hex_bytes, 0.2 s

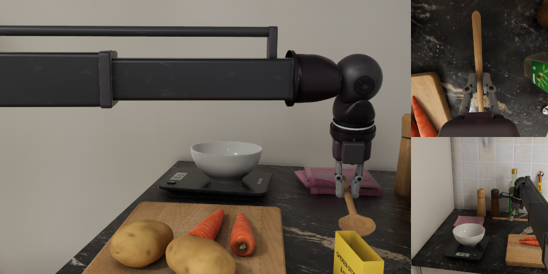R 239 237 788, 5 97 25, 98 0 -19, 11. Camera 297, 0 18 98, 100 0 0

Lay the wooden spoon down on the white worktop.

7C47FE905800800800FEA
